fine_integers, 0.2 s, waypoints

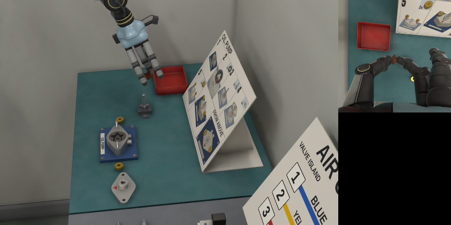R 863 220 161, 36 -5 -93, -12 -99 1, 7, tips 0 -17 175, 30 98 176, 0 13 178, -30 95 176. Camera 537 -1343 1091, 20 79 -58, 96 -27 -3
86262,22021,16104,30511,-1792,5749,662,0,-1683,17512,3034,9767,17558,0,1309,17772,-3034,9465,17601

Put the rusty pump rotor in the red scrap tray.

89444,26348,15833,30476,-2101,5554,0,0,-959,17213,3034,9686,17608,0,36,17253,-3034,9426,17618
